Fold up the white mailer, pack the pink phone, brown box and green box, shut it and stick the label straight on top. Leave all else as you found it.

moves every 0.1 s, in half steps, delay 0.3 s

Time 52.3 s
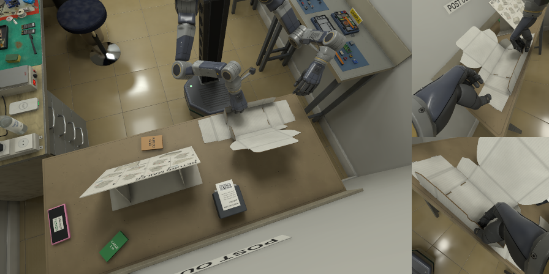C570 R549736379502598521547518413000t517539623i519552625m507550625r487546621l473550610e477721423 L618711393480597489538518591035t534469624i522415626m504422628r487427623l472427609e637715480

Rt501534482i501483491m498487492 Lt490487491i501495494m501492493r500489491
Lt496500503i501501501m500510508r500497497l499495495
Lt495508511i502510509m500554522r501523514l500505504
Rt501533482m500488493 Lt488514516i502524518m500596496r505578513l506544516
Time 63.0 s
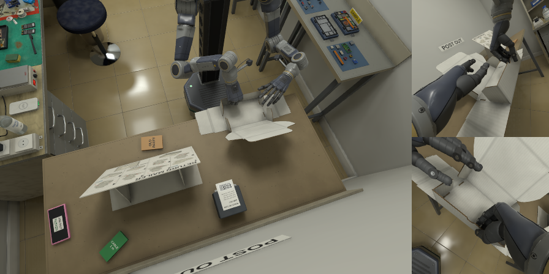C570 R545736391502598521541519411000t514539624i521552624m503550625r488548621l473550610e474726428 L586731391462583460552556564041t567413588i534357597m506358613r480373613l461401603e612740493

Ri498485493m501489495 Lt505505501
Rt501534482i495490495m501491495 Lt509504492
Ri496489495m501490495 Lt509504491r500499499
Ri498485493 Lt524518492
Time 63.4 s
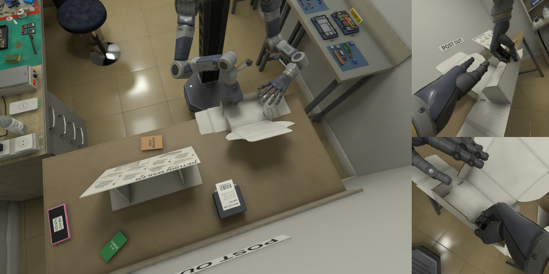C570 R545736391502598521541519411000t515538624i524552624m504550625r488547621l473550610e474726428 L586731391462583460553556564049t570413587i534354593m506345600r477353594l450376582e612740493

Ri499484492m501489494 Lt530529493
Ri501482491m500488493 Lt527530490
Lt520525483
Ri499485493m498486492 Lt514519481
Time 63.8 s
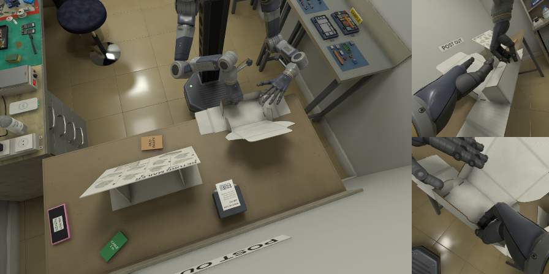C570 R545736391502598521541519411000t514539623i517552624m505551625r488547621l473550610e474726428 L586731391462583459552556564060t589425578i534354593m506346601r477352593l450376581e612740493

Rm497484490 Lt511517482
Ri497488495m498485491 Lt508519483
Ri494494497m499489493 Lt506522485
Rt500536481i495491496m500491495 Lt503523487
